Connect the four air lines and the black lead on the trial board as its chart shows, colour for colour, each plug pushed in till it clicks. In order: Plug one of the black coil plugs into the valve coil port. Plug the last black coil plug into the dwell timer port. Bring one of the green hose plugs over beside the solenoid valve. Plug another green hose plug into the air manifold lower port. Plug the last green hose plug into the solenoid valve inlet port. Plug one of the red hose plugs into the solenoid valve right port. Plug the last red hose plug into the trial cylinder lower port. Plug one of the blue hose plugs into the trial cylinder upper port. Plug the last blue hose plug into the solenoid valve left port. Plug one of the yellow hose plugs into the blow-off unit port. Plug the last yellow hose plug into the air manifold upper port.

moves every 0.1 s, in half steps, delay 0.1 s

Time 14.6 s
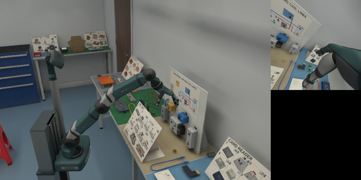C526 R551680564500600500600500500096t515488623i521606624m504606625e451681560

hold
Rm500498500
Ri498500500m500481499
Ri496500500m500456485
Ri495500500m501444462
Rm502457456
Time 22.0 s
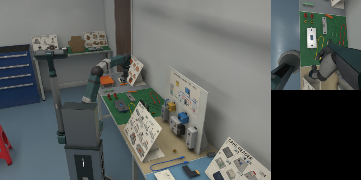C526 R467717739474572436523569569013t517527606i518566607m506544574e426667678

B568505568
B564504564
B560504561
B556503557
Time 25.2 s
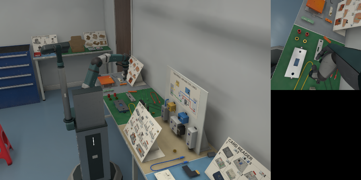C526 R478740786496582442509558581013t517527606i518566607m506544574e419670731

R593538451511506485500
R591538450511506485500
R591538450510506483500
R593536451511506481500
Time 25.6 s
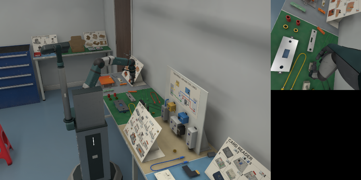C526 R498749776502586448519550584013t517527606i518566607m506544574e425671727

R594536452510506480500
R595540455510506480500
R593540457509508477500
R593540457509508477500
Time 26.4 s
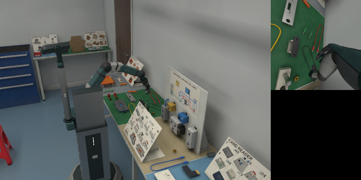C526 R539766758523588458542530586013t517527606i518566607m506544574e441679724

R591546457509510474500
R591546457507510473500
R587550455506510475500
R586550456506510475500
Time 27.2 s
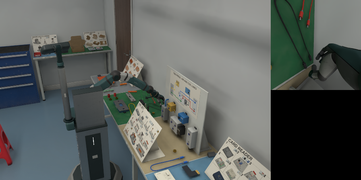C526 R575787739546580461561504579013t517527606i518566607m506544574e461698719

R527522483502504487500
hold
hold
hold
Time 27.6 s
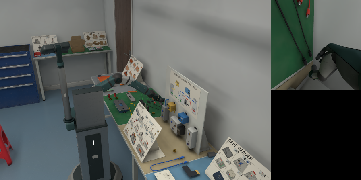C526 R579790737550577461562500578013t517527606i518566607m506544574e463701718

hold
hold
R504512501
R507526500
R508538499
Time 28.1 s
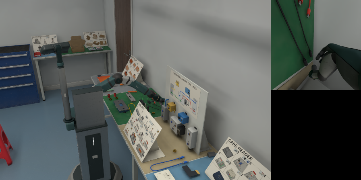C526 R580792737550577461562500578013t517527606i518566607m506544574e464703718

R508542499
R507540498
R504536498
R502526497
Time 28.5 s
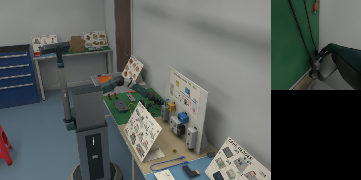C526 R581801737550577460562500578013t517527606i518566607m506544574e467709719

R501518498
R500510500
hold
R500502500
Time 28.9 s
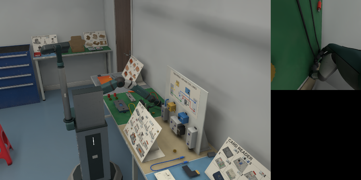C526 R581803737550577460562500578013t517527606i518566607m506544574e468711719

Rt501500500
Rt501505500i500496501
R500504500
Ri501495500
Ri500495500
R498506499499500502500i501495500
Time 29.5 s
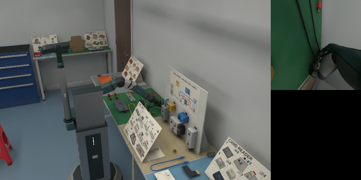C526 R582803737550577460562500578007t517532606i518563608m506544574e468711719

Rt500501500i500495500
Rt500502500i500499500
Rt501503498i501496498m500500499
Rt501508495i502491495m500500497
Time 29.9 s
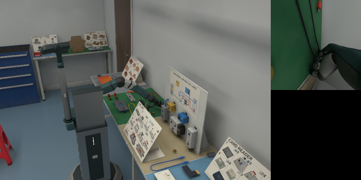C526 R581803737550577460562500578004t517533606i518560608m506544574e468711719

Rt502512493i503487492
Rt501511494i502488493m500500497
Rt501513494i502486493m500500497
Rm500500497
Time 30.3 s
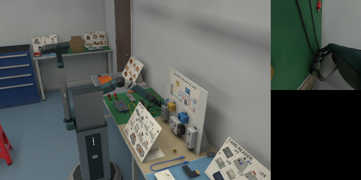C526 R581803737550577460562500578003t518534605i518559607m506544570e468711719

Rm500500497
Rm500500497
hold
Rm500500497
hold
Rm500500497
hold
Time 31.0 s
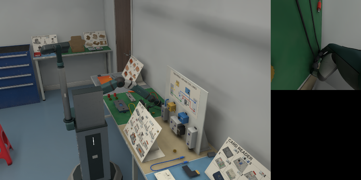C526 R581803737550577460562500578003t518534606i518559608m506544564e468711719

hold
R500492500t502519489i504481488m500501499
R500478500t502521488i504480487
R500456503500498497500
R496440505498496496500t502517491i503483490m500501499
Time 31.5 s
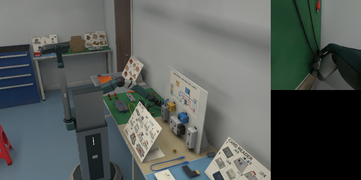C526 R581800737550577460562500578003t518534606i519559608m506545563e467708719

R495422511495494494500t501513493i502487492m500501498
R493410512496492492500t501510495i501489494
R491400513494492491500m501500500
R488396513494492488500m500500501
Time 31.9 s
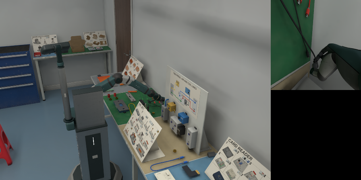C526 R581785739555574460559499581004t518534606i518559608m506546561e462700719

R485394514492490487500
R482394514492490487500
R481396516492490487500
R483396517491490489500
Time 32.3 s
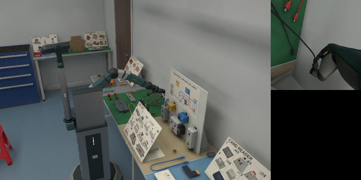C526 R577759742566565461552498585004t518534606i518559608m506546562e450686718

R484396518491490489500
R487396518493492490500
R487396518493492490500
R486396519491490489500
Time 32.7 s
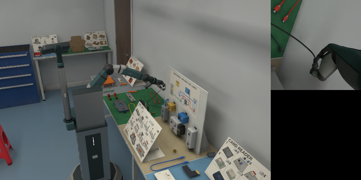C526 R574736746573557462546500589004t518534606i518559608m506546562e442678717

R487394521491490489500
R487394521491492491500
R486396519493492492500
R483398520493492492500t501512494i503488493m500499501
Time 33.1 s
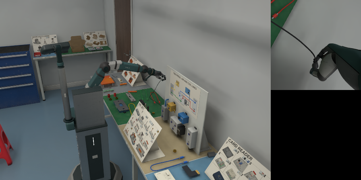C526 R572713751580548464540502592004t518534606i518559608m506546562e435674717

R480396520491492491500t501510495
R479396519491492491500t501512494
R474396518491492491500t501511495
R468398516492492494500t501510495
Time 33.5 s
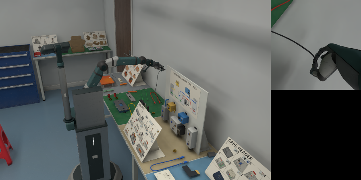C526 R568691755585541467534506594002t517534606i522558608m506545563e431671717

R461402516491492496500i498489493
R454406516488490496500t502509496
R444412519486488499500
R437422518486488502500
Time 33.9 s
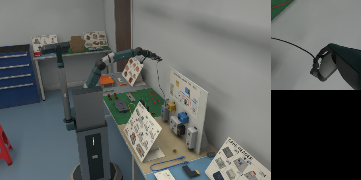C526 R559670759588536470528512595003t517534606i518558608m506545563e426669717

R437440516485488507500t502511495
R439460515486488509500t502514493i503486491
R449478515487490511500t503516492i504484490
R460490511490492510500t503518490i504483488
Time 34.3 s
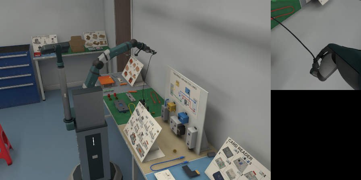C526 R545658762589537474518524595003t518534606i518558608m506545563e422667717

R478498506t503520488i504481486
Rt502519489i504481487
R500500500499500502500t502515492i504485490m500501499
Rt501511495i502488493m500501498
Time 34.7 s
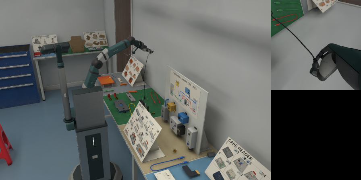C526 R541658764589539475515528595002t518534606i519558608m506545563e421667717

Rt501510496i502490494
Rm500499500
hold
hold
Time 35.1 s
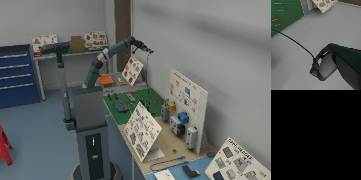C526 R541657764588539475515528595003t518534606i518558608m506545562e421667717

hold
hold
hold
hold
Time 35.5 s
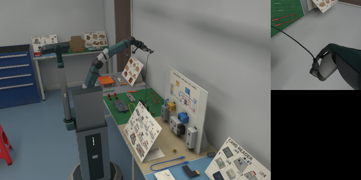C526 R541658764588539475515528595003t518534606i518558608m506545562e421667717

hold
hold
hold
hold
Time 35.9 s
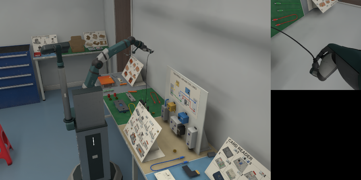C526 R541658764588539475515528595003t518534606i518558608m506545562e421667717

hold
hold
R500500500
hold
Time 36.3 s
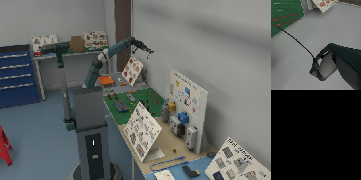C526 R541658764588539475515528595003t518534606i518558608m506545562e421667717

hold
hold
hold
R500492500e500492500
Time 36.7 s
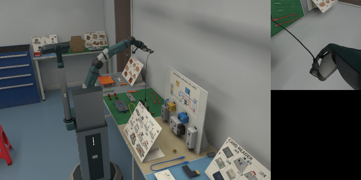C526 R541658764588539475515528595003t518534606i518558608m506545562e421667717

R500478500e500478500
R500462500e500464500
R500450500e503458502
R500446500e506458502
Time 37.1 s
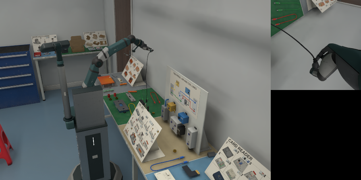C526 R541651764588539475515528595003t518534606i518558608m506545562e422660718

R500450500i502489493e503460502
R500458500e500458500
R500468500e492454497
Re491468496
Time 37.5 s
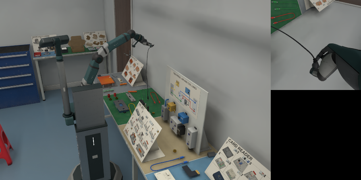C526 R541641764588539475515528595003t518534606i518558608m506545562e422651718

hold
hold
hold
hold
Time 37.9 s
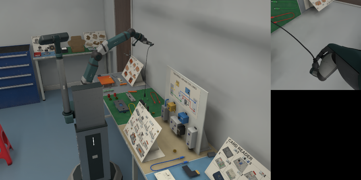C526 R541640764588539475515528595003t518534606i518558608m506545562e421650717

hold
hold
B499500499
B494500492
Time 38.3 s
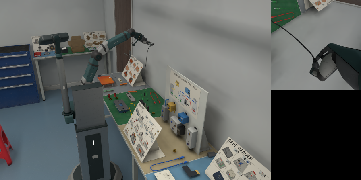C526 R541640764588539475515528595003t518534606i518558608m506545562e421650717

B484500479
R502498494 B472501463
B461502449
R502500494 B453502440
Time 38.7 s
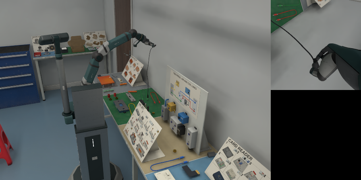C526 R549640744586539467522529593003t518534606i518558608m506545562e427650704

B448503434
R498498499t500509496 B446504429
B445504428
B448503434
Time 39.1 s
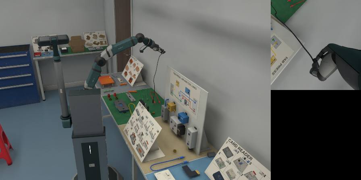C526 R563640689577539450541528587003t518534606i518558608m506545562e436650675

B454503441
B461502450
B470501463
B482501478
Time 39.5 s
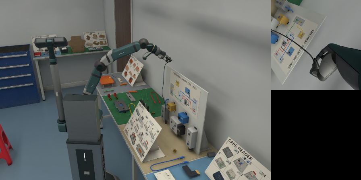C526 R566640643568539438555528579003t518534606i518558608m506545562e438650653

R498500506
R500500510
hold
hold
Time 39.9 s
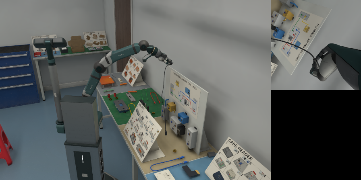C526 R565640637567539437557528577003t518534606i518558608m506545562e438650651

hold
hold
hold
hold
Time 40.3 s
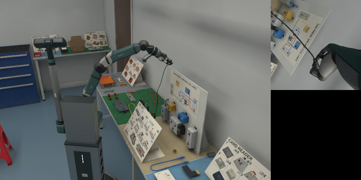C526 R565640637567539437557528577003t518534606i518558608m506545562e438650651

hold
hold
hold
hold
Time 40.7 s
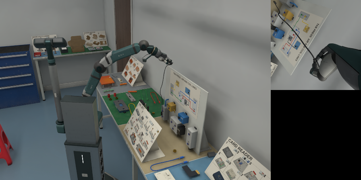C526 R565640637567539437557528577003t518534606i518558608m506545562e438650651

hold
hold
hold
hold
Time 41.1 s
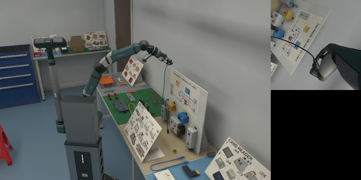C526 R565640637567539437557528577003t518534606i518558608m506545562e438650651

hold
hold
hold
hold
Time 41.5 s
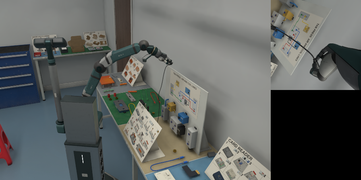C526 R565640637567539437557528577003t518534606i518558608m506545562e438650651

hold
hold
R501500508492494504500
R503500517484488508500
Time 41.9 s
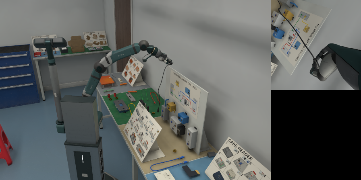C526 R565640637567539437556529577003t518534606i518558608m506545562e438650651

R506502526478482513500
R505504534474476516500
R505508541471472516500
R505512548470470518500t500512495i503487491
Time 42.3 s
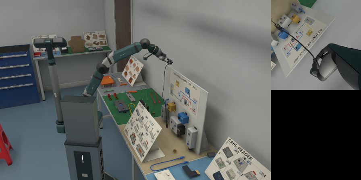C526 R567641643573535441541548578003t518534606i518558608m506545562e444653653

R506522559473468517500t501514493i504485489
R510530567475468514500t501516492i504483488
R513540571481472509500t502518490i505481486
R515552575489478505500t502520489i505480484
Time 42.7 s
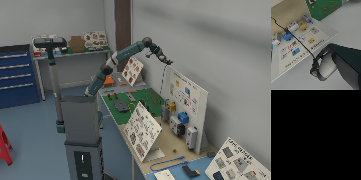C526 R569646656582533452516566573003t518534606i518558608m506545562e449656656

R514562569498488499500
R512570561505496496500
R507570545508500496500t502521488i505479483
R504568528506500499500
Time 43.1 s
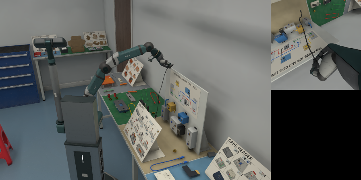C526 R572660670585532459511566574002t518534606i518558608m506545562e444653659

R502564514503502502500
R504562505502502504500t502519489i504480484
R504560498502502504500t502515492i504483487m500501500
R503560492501502506500t501511495i503486491m500501499
